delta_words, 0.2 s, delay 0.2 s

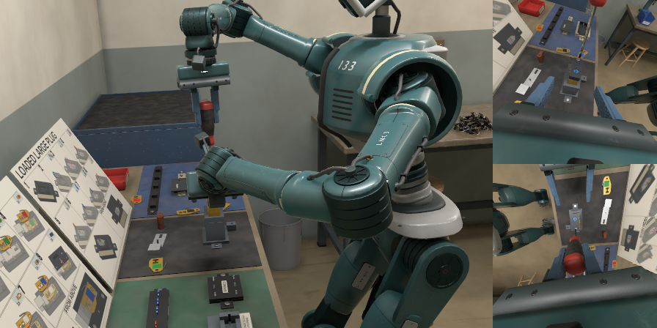R -99 272 1161, 3 100 -2, -97 3 -25, 29. L -86 420 1066, -11 57 82, 99 0 13, 76. Base. Camera 554, -1 31 95, 100 4 0

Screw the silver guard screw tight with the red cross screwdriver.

R left 1 down 1 near 1 tipnear 1 ccw 55 close 29 L right 0 B500500500
